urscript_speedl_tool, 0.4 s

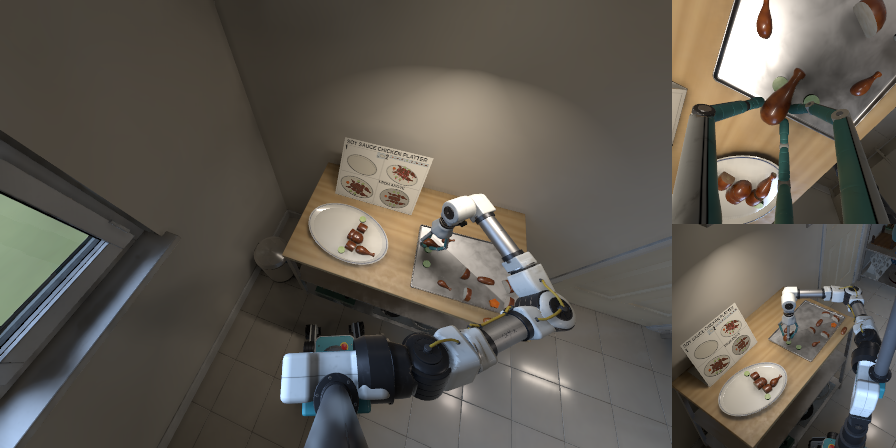R 404 947 418, 0 100 0, -32 0 -95, 31, tips 0 -40 200, 12 6 199, -11 7 199. Base. Camera 1035, -1 87 49, 100 1 0

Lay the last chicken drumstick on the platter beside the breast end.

speedl(in_tool([-0.241, 0.013, 0.002, 0.02, 0.00, 0.42]), a=5)
rq_move(231)
set_thumb([0.000, 0.000, 0.000])
set_index([0.000, 0.000, 0.000])
set_middle([0.000, 0.000, 0.000])
set_base([0.000, 0.000, 0.000])
